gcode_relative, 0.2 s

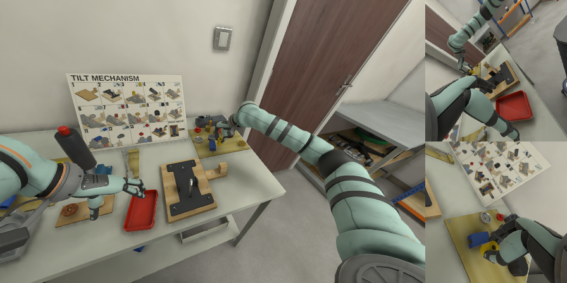R 647 -322 62, 1 -1 -100, 96 28 0, 17, tips 13 22 104, 20 50 105, 6 52 106. L 444 55 111, 0 0 -100, -20 98 0, 81, tips 13 10 103, 18 -89 104, 3 -90 105. Base. Head -25 25. Camera 224 -41 464, 66 -39 -64, -41 -90 12

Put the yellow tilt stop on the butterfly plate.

T1 G91 G1 X-15.5 Y38.8 Z14.0 A-0.1 B-0.1 C5.2 S1.4
T1 M100 (thumb) -0.3 -2.5 0.3
T1 M100 (index) 0.5 1.4 0.2
T1 M100 (middle) -0.5 1.0 -0.2
T2 G91 G1 X-0.4 Y0.1 Z0.2
